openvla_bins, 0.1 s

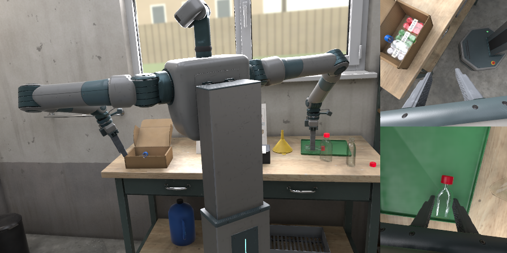R 702 115 1883, 7 96 26, -30 27 -91, 45. L -338 126 1639, 38 84 39, 46 20 -86, 60. Base. Camera 690, -8 -96 -26

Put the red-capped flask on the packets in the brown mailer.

128 121 126 128 128 128 73 128 128 128 128 128 128 120 128 128 128
